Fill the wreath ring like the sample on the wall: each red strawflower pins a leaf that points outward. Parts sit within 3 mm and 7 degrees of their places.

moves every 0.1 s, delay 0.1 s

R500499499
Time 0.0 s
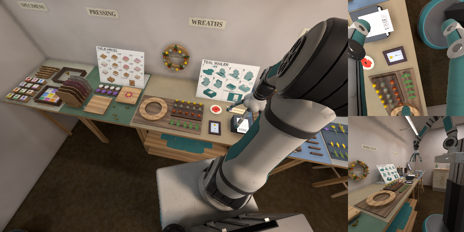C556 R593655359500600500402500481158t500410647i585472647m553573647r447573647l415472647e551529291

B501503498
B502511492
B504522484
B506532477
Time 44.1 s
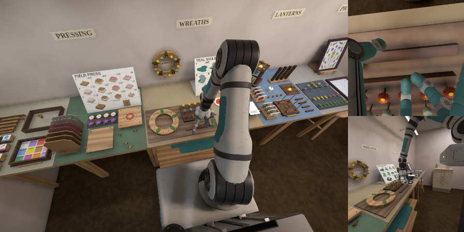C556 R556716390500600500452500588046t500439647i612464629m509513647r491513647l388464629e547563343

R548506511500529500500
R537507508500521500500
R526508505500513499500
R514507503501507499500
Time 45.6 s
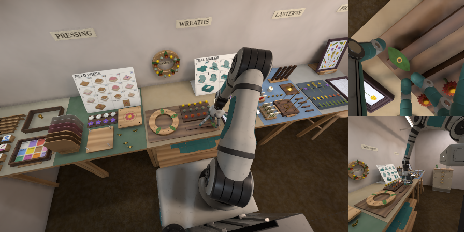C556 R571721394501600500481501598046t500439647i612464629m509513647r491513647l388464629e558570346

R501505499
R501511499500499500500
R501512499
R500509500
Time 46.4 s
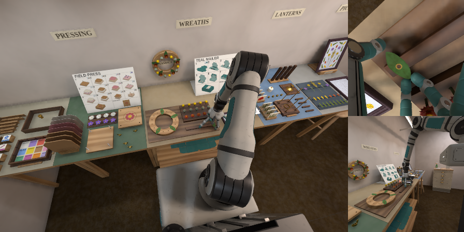C556 R571727394501600499480501598046t500439647i612464629m509513647r491513647l388464629e559575348

hold
hold
Rt500503500
hold
hold
Rt500503500
hold
hold
Rt500501500
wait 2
R500494499
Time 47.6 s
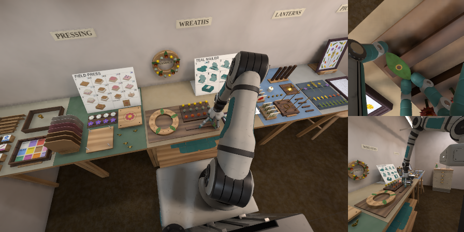C556 R571728394501600499480501598043t500444647i612464629m509513647r491513647l388464629e559575348

R499488499
R494480499501498500500
R485474500500496500500
R469474500500493500500
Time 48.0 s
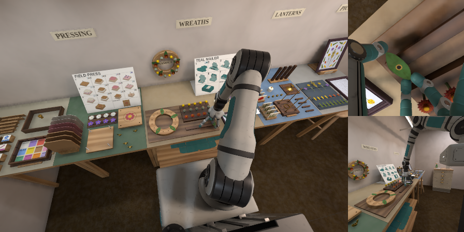C556 R569721394501600500478500597043t500444647i612464629m509513647r491513647l388464629e556568345

R454477500500489500500
R443482500500485501500
R438488500500482501500
R436493500500480500500
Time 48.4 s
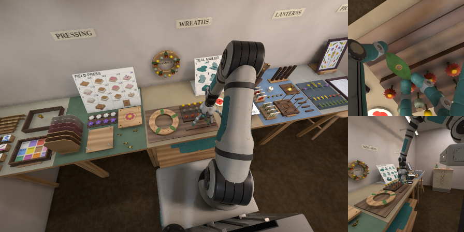C556 R548712395500600500460500591043t500444647i612464629m509513647r491513647l388464629e542562343

R436495500500478500500
R436497500500477501500
R436498500500477501500
R436499500500477501500
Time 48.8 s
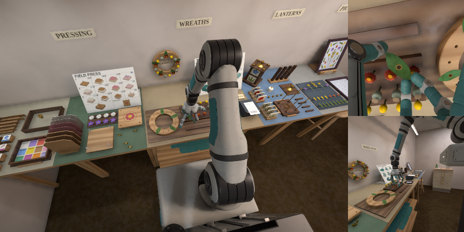C556 R515711395501600500428500569043t500444647i612464629m509513647r491513647l388464629e526562341

R436499500500477501500
R436500501500477501500
R436502500500478500500
R436503500500479501500
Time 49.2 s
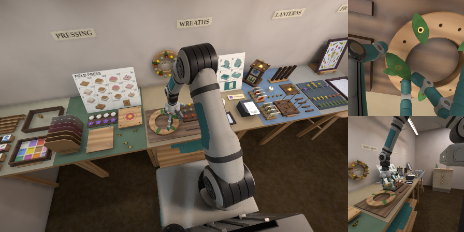C556 R486711395501600500408501540043t500444647i612464629m509513647r491513647l388464629e510566340

R438505500500481501500
R445509501500484501500
R453512500500487501500
R466514500500492501500
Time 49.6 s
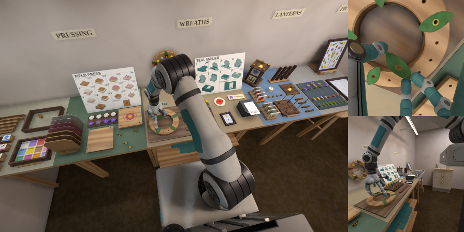C556 R461715396501600500401501515043t500444647i612464629m509513647r491513647l388464629e497576339

R478514500500495501500
R490511499
R497507499
R500503500
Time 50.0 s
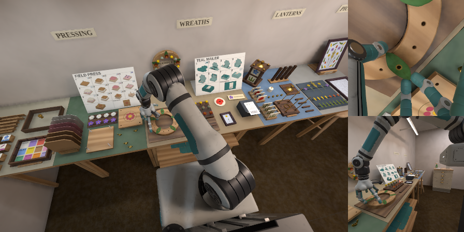C556 R455721396500600500401500511043t500444647i612464629m509513647r491513647l388464629e494582339

hold
hold
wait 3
R502498499
R503498499
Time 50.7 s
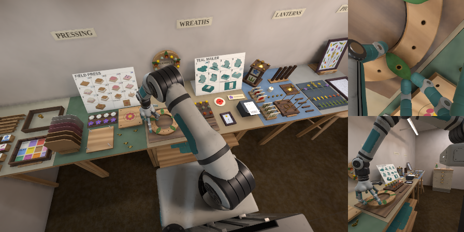C556 R454721396500600500401500511043t500444647i612464629m509513647r491513647l388464629e493582340

hold
hold
hold
R501502500
R501504500500499500500
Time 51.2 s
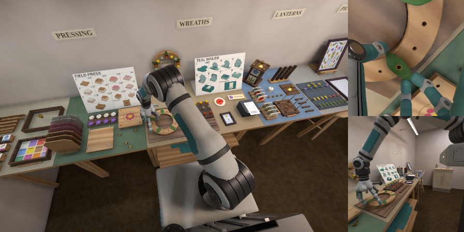C556 R455722396500600500401500511043t500444647i612464629m509513647r491513647l388464629e493583340

R501504500
R501503500
R501501499
hold
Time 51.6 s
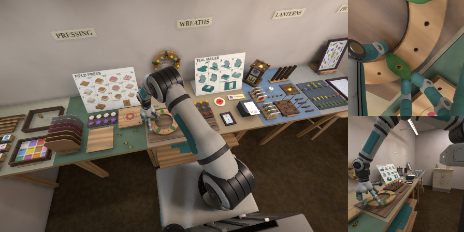C556 R455723396500600500401500510043t500444647i612464629m509513647r491513647l388464629e493584340

hold
Rt500498500
hold
Rt500498500
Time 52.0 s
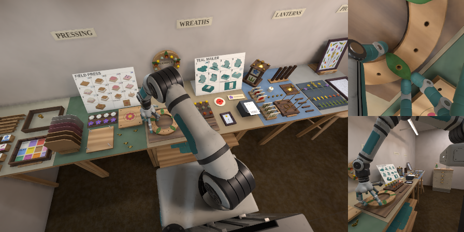C556 R455723396500600500401500510044t500443647i612464629m509513647r491513647l388464629e493584340

Rt500498500
hold
Rt500498500
hold
hold
Rt500499500
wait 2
R500497499t500503500i501499500m506509500r494509500l499499500
R500495500t500507500
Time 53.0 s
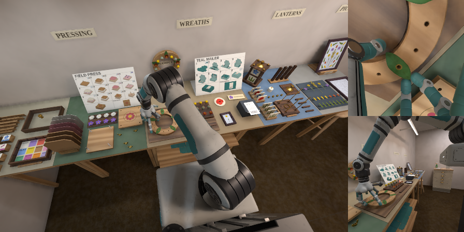C556 R455723396500600500401500510048t500440647i612464629m510514646r490514646l388464629e493584340

R501487500500501500500t500510499
R505480500500503500500t500511499
R519478500500507500500t500511500
R535479500500513500500t500511500m501500500r499500500
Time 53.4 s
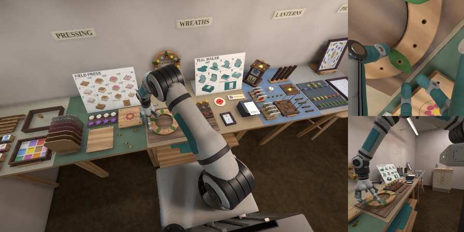C556 R458716396500600500401500516051t500453646i613463629m515522647r485522647l387463629e496578339

R549486501500521500500t500511500
R558493502500528500500t500511500
R561498502500532500500t500511500
R561499502500534500500t500506500
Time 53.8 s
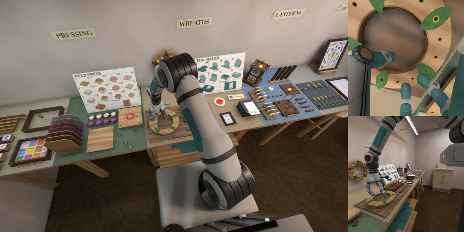C556 R478712397500600500412500548043t500465647i613463629m516522647r484522647l387463629e508569341

R561499501500534499500t500505498i498501502m496495498r504495498l501501501
R561499502500533499500t500501500i500501500m500501500r500501500l500501500
R557500501500529500500t500504500i500500499m500501500r500501500
R551500502500524500500t500504499i499500500m498498499r502498499l501500500
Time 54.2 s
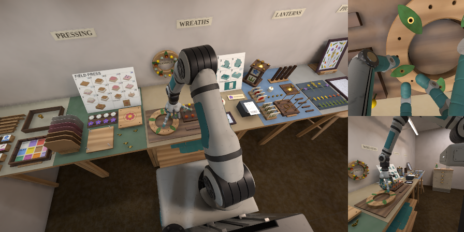C556 R507713399500600500451500587038t500471646i612464630m515521646r485521646l388464630e522565343

R540500501500518499500t500510496i495501504m495492496r505492496l506502505
R530500500500512499500t500501501i501500499m501501501r499501501l499499499
R519500499500507500500t500498502i502500499
R512500500500503500500i503499498
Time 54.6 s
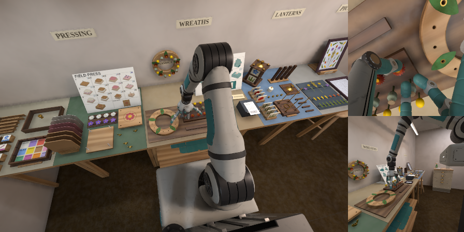C556 R521713399500600500471500596033t500475646i611464630m514519646r486519646l389464630e529565344

R506500500i502499499
hold
hold
hold
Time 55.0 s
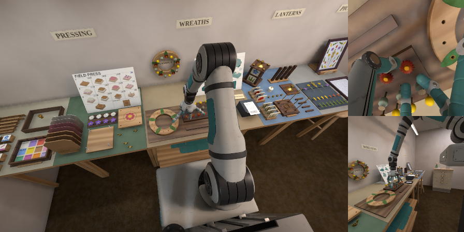C556 R523713399500600500471500596037t500473646i612463630m516521647r484521647l387463629e530565344

hold
hold
R500499499
hold
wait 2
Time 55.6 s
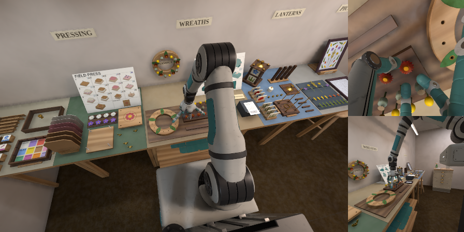C556 R522713399500600500471500596037t500473646i612464630m516521647r484521647l387463629e530565344

R501509499
R502517499
R502518498500501500500
R502515498
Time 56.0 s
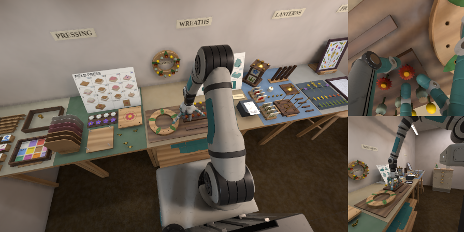C556 R523720399500600499472501596037t500473646i612464630m516521647r484521647l387463629e530569347

R501510499
R501506499
hold
R501500499
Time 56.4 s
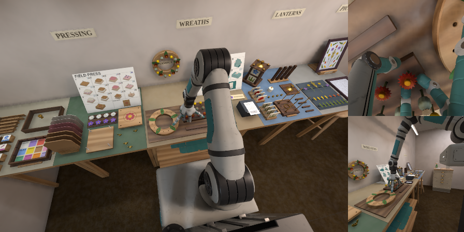C556 R523723399500600500472500596037t500473646i612464630m516521647r484521647l387463629e530572348

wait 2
Rt500503500m497497500r503497500
Rt500507500m495494500r505494500
Rt500510500m494491500r506491500
Rm497495499r503495499
Rt500505500m496495499r504495499
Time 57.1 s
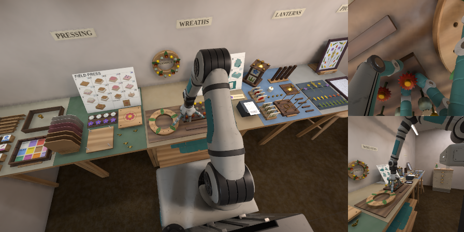C556 R523723399500600500472500596019t500483647i612464630m510514647r490514647l387463629e530572348

Rt500501499i501500499m498498499r502498499
Rt500501499i499500501m498498499r502498499l503501503
Rt500502500i501500499m499499500r501499500l500501500
Rt500502500i501500499m499499500r501499500l502501502
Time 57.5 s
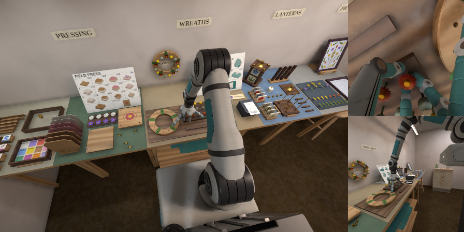C556 R523723399500600500472500596015t500484646i611464631m509512646r491512646l389464630e530572348

Ri499500500m500499500r500499500l503501502
Ri502499498m500499500l499499499
Rt500501499i502499498m499499499r501499499l499500499
R501497499i502500498l501500501
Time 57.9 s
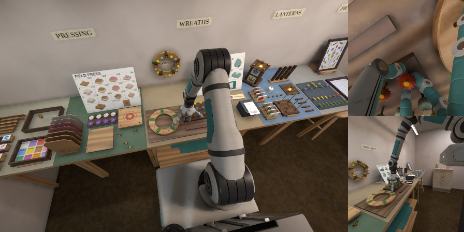C556 R523723399500600500472500596012t500486646i610464632m508511646r492511646l389464630e530572348

R501494499t500501500l504501503
R500489499i499500500l504501504
R500484499l503501503
R501480499i502499498l503501502
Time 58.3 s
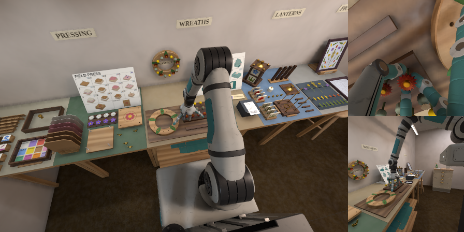C556 R523717399500600500472500596011t500487646i605465636m508511645r492511646l392465634e530568346

R501478500l501500500
R494481502500502500500
R482486506500507500500l500501500
R468491511500514500500l501501501
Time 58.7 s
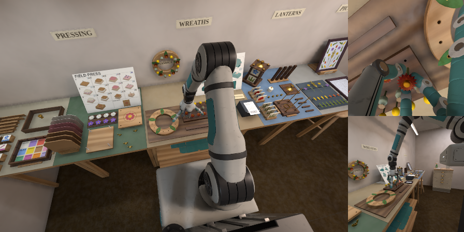C556 R519711400500600500477500597011t500487646i605465636m508511645r492511646l393465634e528564343

R457495514500521500500
R450497517500526500500l501500501
R447498517500529500500
R450499517500528501500
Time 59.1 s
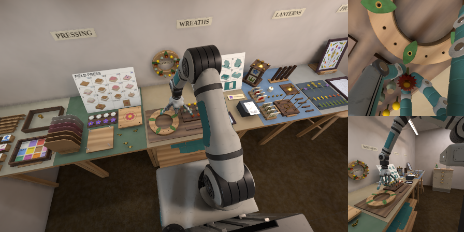C556 R497709407501600499514500599011t500487646i605465636m508511645r492511646l394466635e517569344

R456500515501525501500
R464500512501519501500
R473500508500512501500
R483500505500507500500
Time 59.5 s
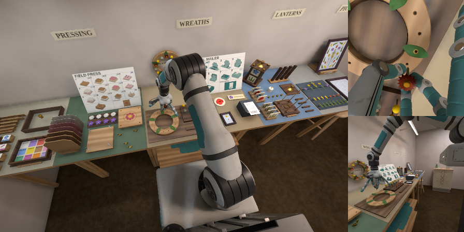C556 R481710413500600499543500590011t500487646i605465636m508511645r492511646l395466635e509576345

R491500503500504500500
R496499501501502501500
R500499500
hold
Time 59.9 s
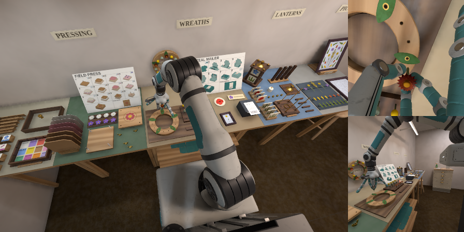C556 R478710414500600500546500589011t500487646i605465636m508511645r492511646l395466635e508578345

hold
hold
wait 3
R497505496
R493511493
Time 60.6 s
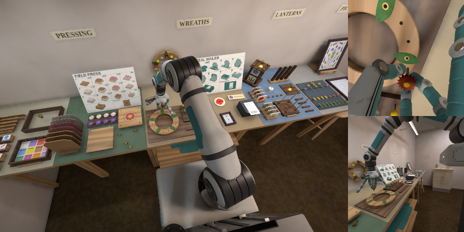C556 R477711414500600500546500589011t500487646i605465636m508511645r492511646l395466635e507578346

R495512495
R500509499500500500500
R503506500
R503503501
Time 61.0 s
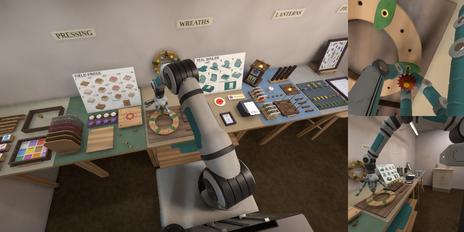C556 R476716413500600500546500589011t500487646i605465636m508511645r492511646l395466635e506581346

R503501501
R502501500
R502501499
R501501499
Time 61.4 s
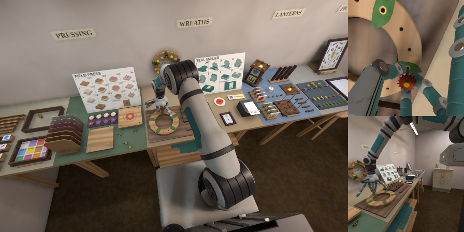C556 R476717413500600500546500589011t500487646i605465636m508511645r492511646l395466635e506582347

hold
hold
hold
R502503500t500499500i503499498m501501500r499500500l499500499
R502506501t500494501i505499496m504505501r496505501l496499497
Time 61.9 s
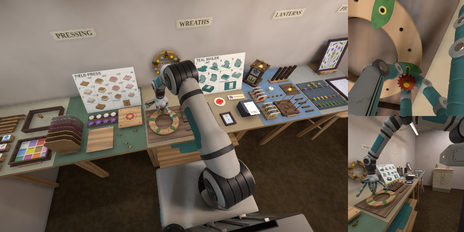C556 R476718413500600500546500589011t500487646i606465635m508511645r492511645l395466635e506583347

R502506500t500488501i507498494m507509501r493509501l494498495
R501504500t500488501i505499496m507510501r493510501l494498494
R501502500t500492500i503499497
hold
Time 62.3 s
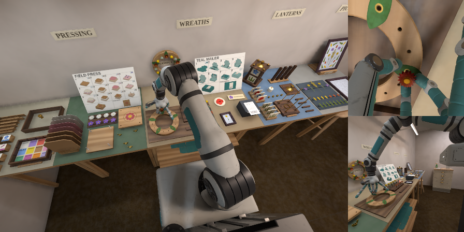C556 R476720414500600500546500589035t500474647i612464630m514520646r485520646l389464630e506585348

Rl499499500
Rl499499500
R501498499
R501491499
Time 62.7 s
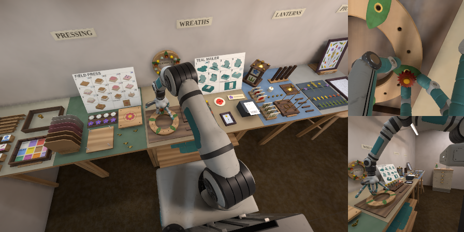C556 R476720414500600500546500589038t500473647i612464629m516522647r484522647l387463629e506585348

R502482499
R505471498500499500500
R512466497500496500500
R531474493500489500500
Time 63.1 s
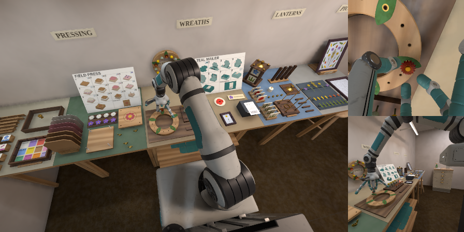C556 R479709413500600500544500590038t500473647i612464629m516522647r484522647l387463629e509576345

R551486489500483500500
R560494488500478500500
R561498487499475500500
R561500487499475500500
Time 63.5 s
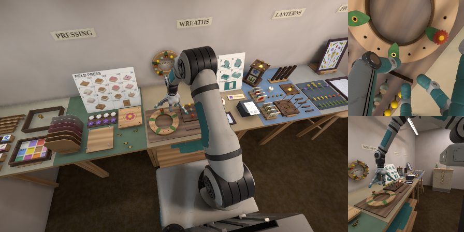C556 R506706408500600500508500600038t500473647i612464629m516522647r484522647l387463629e521566343

R560501487500475499500
R555504488500478499500
R548507489500482500500
R538511491500487500500
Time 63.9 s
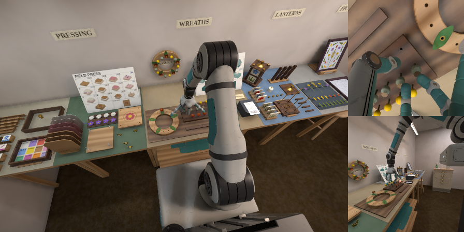C556 R527708404499600500480500598038t500473647i612464629m516522647r484522647l387463629e533563343

R526512494500492499500
R514511497500496499500
R506508498
R502504498
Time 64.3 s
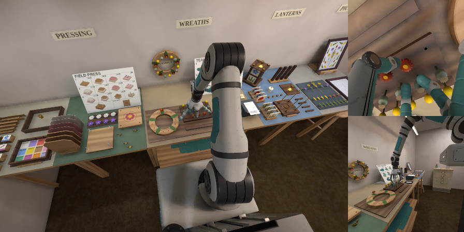C556 R534713402500600500472500596038t500473647i612464629m516522647r484522647l387463629e537566345

hold
hold
R501499500500499500500
hold
R500504499
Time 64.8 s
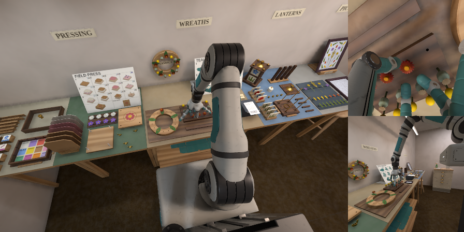C556 R534713402500600500471500596038t500473647i612464629m516522647r484522647l387463629e537566345

R500513498
R500518498
R501517499
R501512499
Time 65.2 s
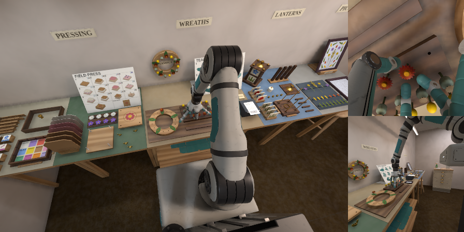C556 R534720402500600500471501596038t500473647i612464629m516522647r484522647l387463629e536571348

R501508498
R501504499
hold
hold
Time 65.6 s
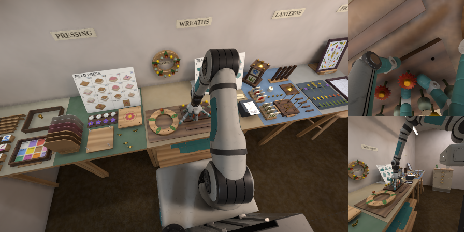C556 R534723402500600500471500596038t500473647i612464629m516522647r484522647l387463629e537573349

R500499499
hold
hold
hold
R500499499
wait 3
Rt500503500m498497500r502497500
Rt500507500m496494500r504494500
Rt500510500m494492500r506492500
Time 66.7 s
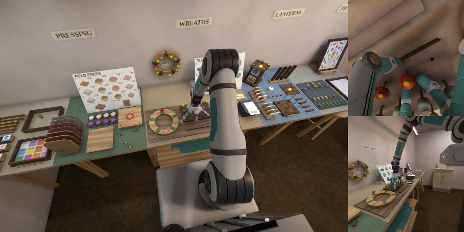C556 R534723402500600500471500596030t500478647i612464629m513519647r487518647l387463629e536572349

Rt500505500m498497500r502497500
Rt500502499i498501502m499498499r502498499l501501501
Rt500501500i500500499m499498500r501498500l500501500
Rt500504500i501500499m497496500r503496500
Rl499500499
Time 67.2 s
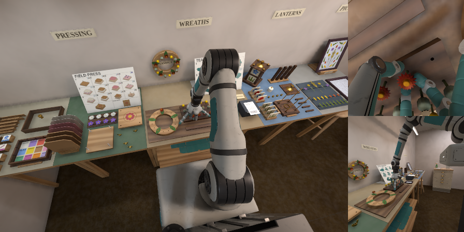C556 R534723402500600500471500596019t500483647i612464630m510515647r490514647l388464630e536572349

Rt500502499i500500501m499498499r502498499l501500500
Rt500502499i497501503m499498499r502498499l503501503
R501497499t500501500i499500500m499499500r500499500l499499499
R501494499t500500501i501500499
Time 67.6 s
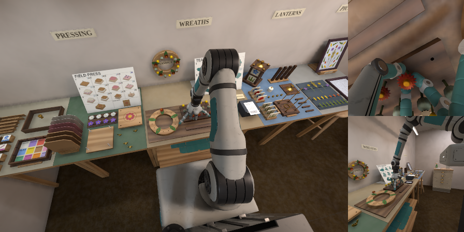C556 R534723402500600500471500596013t500486646i611464631m509512646r492512646l389464631e536572349

R500489499t500501500i501500499m499499500r501499500l500499500
R500484499i498500502l503501503
R501480500i496501503m499499499l504502504
R501478499i496501504l502501502
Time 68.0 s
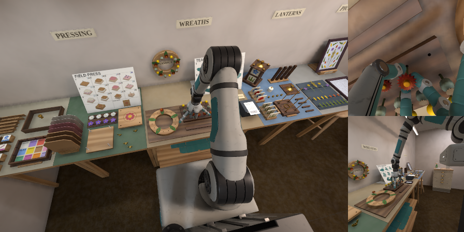C556 R534715402500600500471500596011t500487646i610464632m508511646r492511646l390464632e536568347

R494480500500497500500
R481485501500492500500i499500501
R467491502500484500500i500500499
R455495504500475500500i502499498
